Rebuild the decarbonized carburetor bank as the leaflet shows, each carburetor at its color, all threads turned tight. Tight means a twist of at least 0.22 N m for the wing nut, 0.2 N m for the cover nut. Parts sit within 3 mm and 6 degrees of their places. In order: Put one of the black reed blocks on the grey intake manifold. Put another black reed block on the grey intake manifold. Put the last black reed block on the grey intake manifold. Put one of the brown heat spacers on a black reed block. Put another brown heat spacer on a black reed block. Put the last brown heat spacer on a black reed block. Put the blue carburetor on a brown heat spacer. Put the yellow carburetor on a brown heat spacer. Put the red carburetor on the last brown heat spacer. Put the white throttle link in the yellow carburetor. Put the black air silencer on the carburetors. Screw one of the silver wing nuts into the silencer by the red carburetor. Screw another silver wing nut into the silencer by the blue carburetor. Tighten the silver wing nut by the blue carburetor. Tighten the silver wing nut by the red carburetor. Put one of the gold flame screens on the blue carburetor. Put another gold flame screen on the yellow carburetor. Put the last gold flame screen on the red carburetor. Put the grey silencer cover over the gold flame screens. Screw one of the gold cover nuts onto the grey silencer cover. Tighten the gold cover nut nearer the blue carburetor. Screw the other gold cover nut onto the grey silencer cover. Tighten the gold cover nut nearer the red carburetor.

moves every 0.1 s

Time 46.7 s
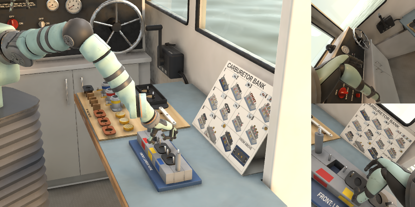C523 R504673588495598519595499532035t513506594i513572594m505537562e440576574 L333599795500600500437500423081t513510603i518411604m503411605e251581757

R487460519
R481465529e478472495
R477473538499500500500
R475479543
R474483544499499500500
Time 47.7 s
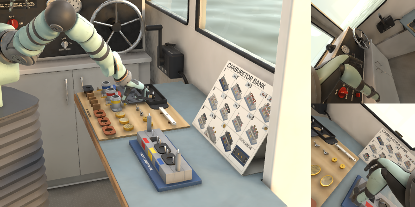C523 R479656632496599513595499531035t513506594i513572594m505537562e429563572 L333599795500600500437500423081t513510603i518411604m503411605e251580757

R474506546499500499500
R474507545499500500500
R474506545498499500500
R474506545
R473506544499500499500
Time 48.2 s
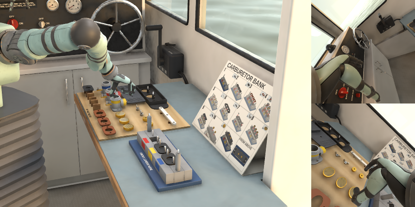C523 R465660658497599510595500532035t513506594i513572594m505537562e445578579 L333599795500600500437500423081t513510603i518411604m503411605e251580756

R474506544499500499500
R474506545498500499500
R474506545
R474506545499500499500
R473506545498500499500
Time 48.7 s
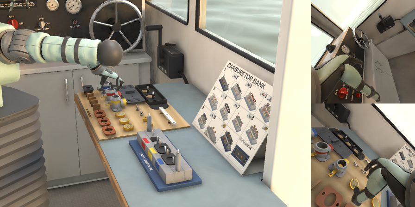C523 R452665684498600507595500531035t513506594i513572594m505537562e460600604 L333599795500600500437500423081t513510603i518411604m503411605e251580756

R473506545e507527560
R474506545499500499500e500521562
R474506544499500499500
R473506544499500500500
R473506544499500500500
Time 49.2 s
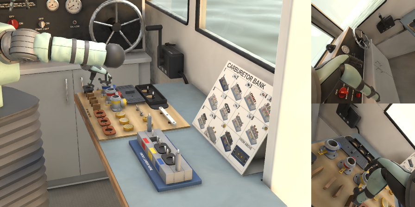C523 R437669709499600504595500531035t513506594i513572594m505537562e460613638 L333599795500600500437500423081t513510603i518411604m503411605e251580756

R474506545499500500500
R474506544499500500500
R475508543499499499500
R476509541
R479509535500500500500
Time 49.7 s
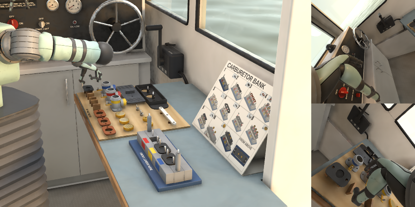C523 R424674734500600500595500531035t513506594i513572594m505537562e447618665 L333599796500600500437500423081t513510603i518411604m503411605e251580756

R483508529500500500500
R488509520
R493509512
R498505505
R500501500500500500500
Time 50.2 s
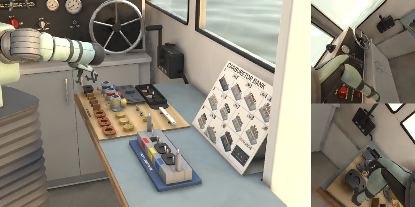C523 R419678743500600500595500531035t513506594i513572594m505537562e438622674 L333599796500600500437500423081t513510603i518411604m503411605e251580756

hold
hold
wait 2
R501498498
R502498498
hold
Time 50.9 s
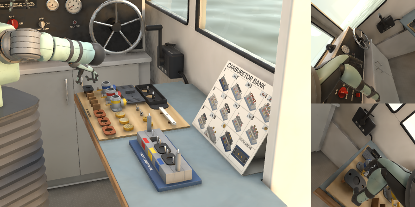C523 R419678743500600500595500531035t513506594i513572594m505537562e438622674 L333599796500600500437500423081t513510603i518411604m503411605e251580756

hold
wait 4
R500506498
R500514497501500500500
R500514498
R500511498
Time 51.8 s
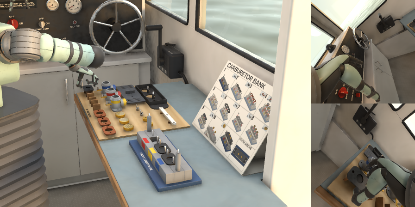C523 R419683742500600500595500531035t513506594i513572594m505537562e437625673 L333599796500600500437500423081t513510603i518411604m503411605e251580756

R500506498
hold
hold
hold
Rt500504497i500495497
hold
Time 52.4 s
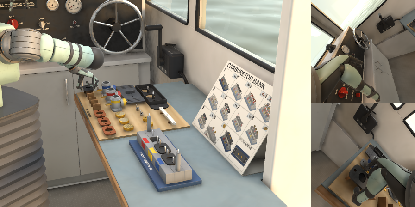C523 R419685742500600500595500531032t513508593i513569593m505537562e437626673 L333599796500600500437500423081t513510603i518411604m503411605e251580756

Rt500504497
Rt500504498i500497499
Rt500504499i500495500
Rt500503500i500499500
Ri500498499
Rt500504500i500496499m500500498
Rm500500497
hold
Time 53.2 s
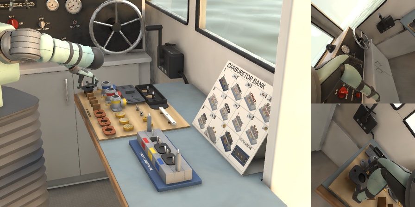C523 R419685742500600500595500531026t513512591i513566591m505537560e437626673 L333599796500600500437500423081t513510603i518411604m503411605e251580756

Rt501504499i501496499m500500497
hold
Rm500500498
R501494499
R501486499
R501474499
